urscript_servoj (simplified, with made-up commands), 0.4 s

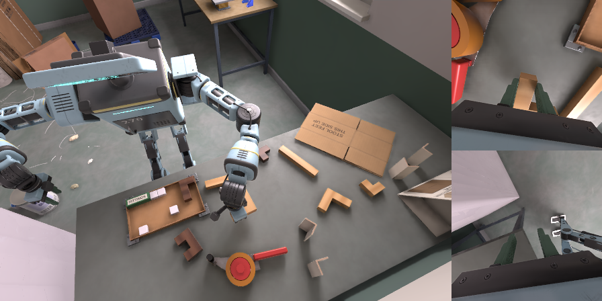R joints -17 94 40 125 89 -85 128, 373 -422 902, 0 -1 -100, -100 0 0, 44. L joints 113 42 -88 72 -93 87 -48, 617 327 888, 1 0 -100, -98 -21 -1, 34. Torso joints 396. Base. Camera 880 288 1731, -56 6 -82, 21 98 -6
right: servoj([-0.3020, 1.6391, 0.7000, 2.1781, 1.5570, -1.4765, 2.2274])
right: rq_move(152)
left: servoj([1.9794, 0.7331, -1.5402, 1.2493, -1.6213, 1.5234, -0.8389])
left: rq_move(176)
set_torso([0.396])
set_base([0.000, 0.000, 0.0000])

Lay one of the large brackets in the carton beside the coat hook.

right: servoj([-0.3007, 1.6377, 0.7009, 2.1789, 1.5570, -1.4783, 2.2272])
left: servoj([1.9956, 0.6741, -1.5358, 1.5245, -1.6183, 1.5632, -0.5256])
left: rq_move(254)
